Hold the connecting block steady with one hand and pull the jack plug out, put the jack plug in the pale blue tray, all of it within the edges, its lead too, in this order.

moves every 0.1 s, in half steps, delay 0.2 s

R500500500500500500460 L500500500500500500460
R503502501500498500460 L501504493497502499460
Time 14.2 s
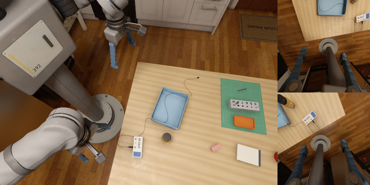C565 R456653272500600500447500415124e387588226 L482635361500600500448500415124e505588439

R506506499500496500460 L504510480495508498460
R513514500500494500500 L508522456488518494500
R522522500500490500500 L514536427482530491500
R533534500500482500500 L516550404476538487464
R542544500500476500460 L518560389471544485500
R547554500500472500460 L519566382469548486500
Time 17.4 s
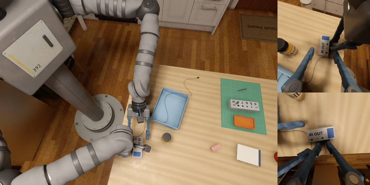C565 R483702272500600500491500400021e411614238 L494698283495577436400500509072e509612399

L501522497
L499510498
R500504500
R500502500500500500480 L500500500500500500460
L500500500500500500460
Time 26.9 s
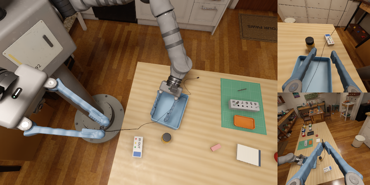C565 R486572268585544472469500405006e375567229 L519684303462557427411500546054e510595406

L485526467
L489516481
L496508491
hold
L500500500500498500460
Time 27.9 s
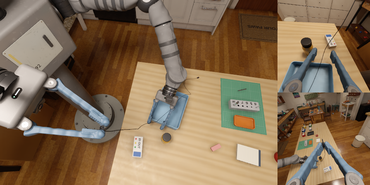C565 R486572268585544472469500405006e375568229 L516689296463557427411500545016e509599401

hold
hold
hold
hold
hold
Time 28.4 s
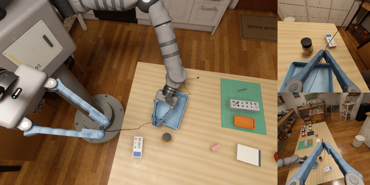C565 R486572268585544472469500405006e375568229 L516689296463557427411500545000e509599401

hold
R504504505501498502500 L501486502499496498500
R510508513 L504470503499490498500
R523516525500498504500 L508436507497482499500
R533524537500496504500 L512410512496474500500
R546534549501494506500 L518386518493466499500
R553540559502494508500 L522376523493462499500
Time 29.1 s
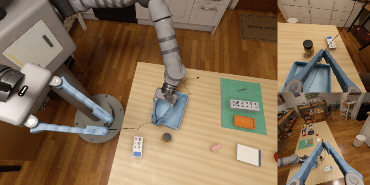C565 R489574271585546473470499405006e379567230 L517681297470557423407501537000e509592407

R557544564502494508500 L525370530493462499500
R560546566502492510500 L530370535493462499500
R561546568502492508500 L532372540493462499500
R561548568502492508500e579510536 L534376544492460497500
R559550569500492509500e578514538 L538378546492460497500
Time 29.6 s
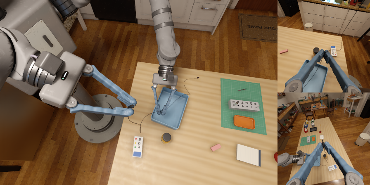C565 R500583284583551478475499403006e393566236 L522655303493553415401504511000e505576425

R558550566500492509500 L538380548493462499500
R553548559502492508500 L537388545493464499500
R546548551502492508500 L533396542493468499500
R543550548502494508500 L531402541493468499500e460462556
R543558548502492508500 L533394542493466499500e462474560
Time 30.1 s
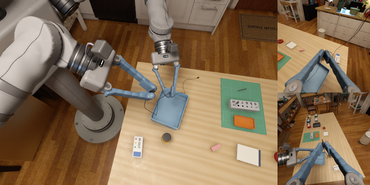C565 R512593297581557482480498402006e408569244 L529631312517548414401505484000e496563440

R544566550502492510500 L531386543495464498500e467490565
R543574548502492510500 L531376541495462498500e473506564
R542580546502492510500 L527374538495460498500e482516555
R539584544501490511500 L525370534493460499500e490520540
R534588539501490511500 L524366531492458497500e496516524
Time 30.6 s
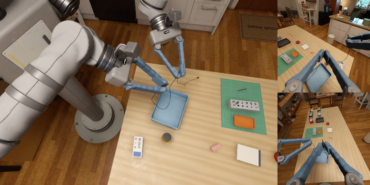C565 R521606307577562487485498401006e418575250 L536608321539544419409505459000e489560452

R529592533501492511500 L521364525492458497500e496498506
R523594529502492510500 L517364521492458497500
R520596524502492510500 L515364517492460497500
R516598519502492510500 L510366513492460497500
R511600515502492508500 L508370507492462497500e477436456
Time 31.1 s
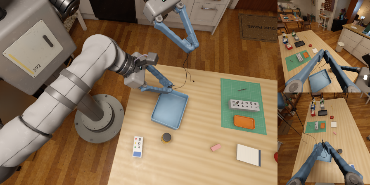C565 R526625314573568492491498400006e425584255 L540581326561539431424503435000e487558454

R508600512502492508500 L504384505493464499500e478440453
R507602510502492508500 L501410502495472498500
R506602508502492510500e510564502 L501444502497482499500
R503602507502492510500e508564503 L501482497500490500500
R503602507502492508500e506564504 L502518490502496504500
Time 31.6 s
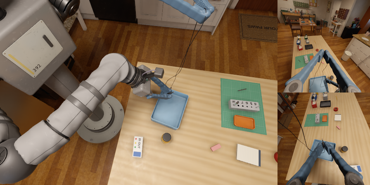C565 R529646316568573497497499400006e429596256 L541559327575536445441500419000e483547446

R503600505502492508500e505560506 L501554479506502508500
R503598507502492508500e506558508 L501580471509504514500
R503588505502494508500e505552511 L502594468511506515500
R503574505501494506500 L501592469511504515500
R502552504500496504500 L500574476510504511500
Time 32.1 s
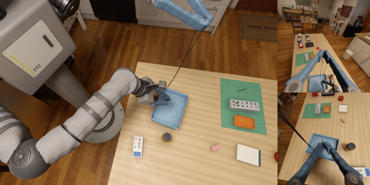C565 R529668318563578502503500400006e430608257 L541571323572544447441500420000e485547441

R501534502 L499548485506502508500
L500526491
hold
R500502500501500502500
hold
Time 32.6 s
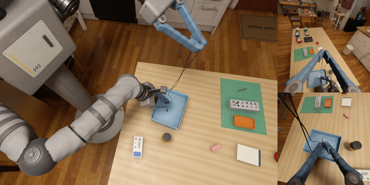C565 R530673318562579502504500400006e430612258 L541579320570549447440500420000e488549437

hold
hold
hold
hold
hold
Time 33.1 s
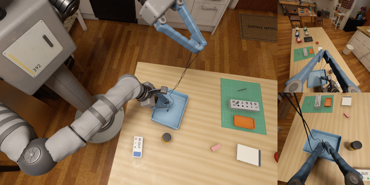C565 R530674318561579503504500400006e430612258 L541579320570549447440500420000e488549437

hold
hold
hold
hold
hold
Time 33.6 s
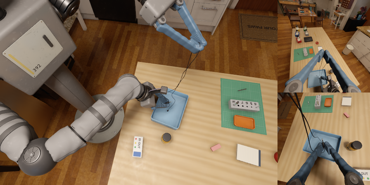C565 R530673318561579503504500400006e430612258 L541579320570549447440500420000e488549437

hold
hold
hold
hold
hold
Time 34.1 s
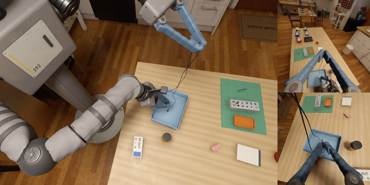C565 R530673318561579503504500400006e430612258 L541579320570549447440500420000e488549437

R504514500500498500500 L500514500501500502500
R507530501500494500500e502508504 L500532500503500505500
R512562503500488500500e503520507 L500554500505500506500
R517586503499484498500 L500568500506500508500
R517598503500484500500 L498572501507500510500
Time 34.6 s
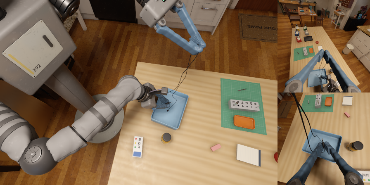C565 R531677318561579504507500400006e431613259 L541583320569551448440500420000e489550437

R513594505502488499500 L498572501507502510500
R508586503502492499500 L499564503506502508500
R505578502 L499554503505500506500
R503564501 L500546500505500506500
R502550499 L500544500505500506500
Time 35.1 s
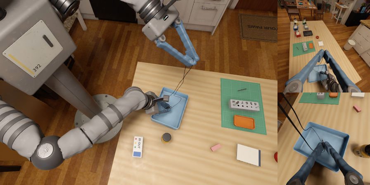C565 R533698319561579510515500401006e431624262 L541598320565557450439500421000e492553436

R500532500 L500546500505500506500
R500516500498500501518 L500554500505500506500
L498574501507500510500
L498600501510500513500
L499624503512500516500
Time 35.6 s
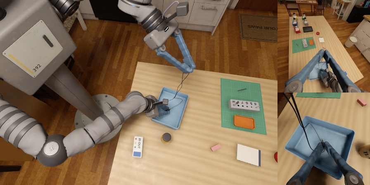C565 R533703319561579509515500401006e431628264 L541607320563562452439500421000e494556434

R499498498 L498638501513500518500
R497486499 L498644501513500518500e529540464
R493470499 L496646502515500517500
R486438498 L496646502516500519500
R478410495 L496644502517500521500
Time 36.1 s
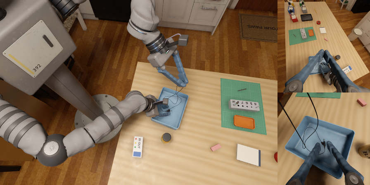C565 R533701319560579509515500401024e430627263 L541634320554573459439500420000e500564427

R468390484e481434451 L497640504519500526500
R459386469500500500500 L495634503524500533500
R447400444 L495626503529500537500
R438420421 L493622503530502539500
R429440403 L493620503530502539500
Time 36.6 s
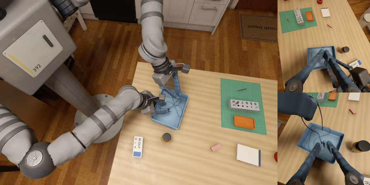C565 R526681315561579509515500401024e426614253 L540663321539587471440500420000e505574416

R428450395 L495618503529500537500
R429456397 L494610501524500531500
R435460400 L496598500517500521500
R447470421 L496580502
R462478443 L501562502
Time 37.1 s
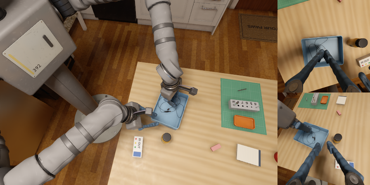C565 R512670294561579509515500401024e409606236 L539686321516598488439500421000e508587402

R478490468 L500538500
L500518500500500500500
L500504500
hold
hold
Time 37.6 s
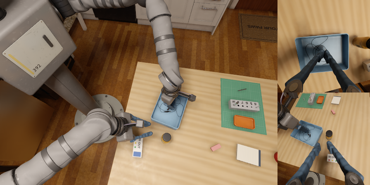C565 R507667287561579509515500401024e402604231 L539695321514598490439500421000e509592399

hold
L500500500500500500540
L500500500500500500540
L500500500500500500540
L500500500500500500540
L500500500500500500540
L500500500500500500528
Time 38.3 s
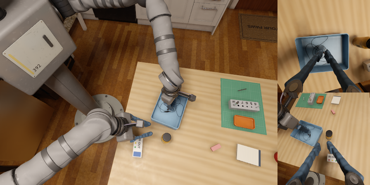C565 R507667287561579509515500401024e402604231 L539695321514598490439500421031e509592399

hold
hold
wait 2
L500498500
L498486501
L495470504
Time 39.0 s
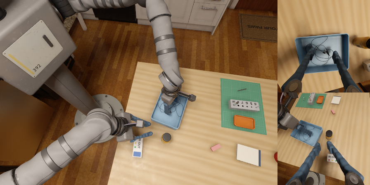C565 R507667287561579509515500401024e402604231 L539694321514598490439500421068e509592399

L490438507
L486408513
L480390527
L473388546
L466408572
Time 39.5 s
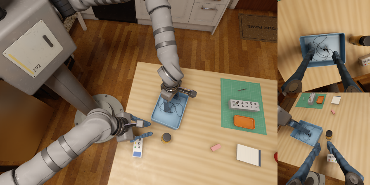C565 R507667287561579509515500401024e402604231 L537682323514598489439500421068e508584404

L462428587
L467454580
L476470560
L485486534
hold
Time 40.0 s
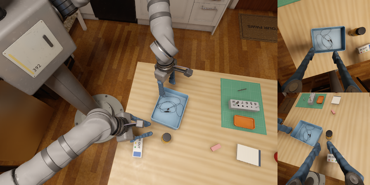C565 R507667287561579509515500401024e402604231 L530667338514598489439500421068e505573421

hold
hold
hold
hold
hold
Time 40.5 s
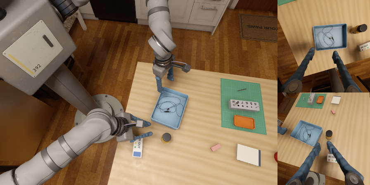C565 R507667287561579509515500401024e402604231 L529666340514598489439500421068e504573423

hold
hold
hold
hold
hold
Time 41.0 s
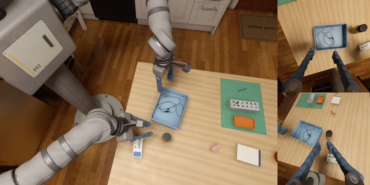C565 R507667287561579509515500401024e402604231 L529666340514598490439500421068e504573423

done
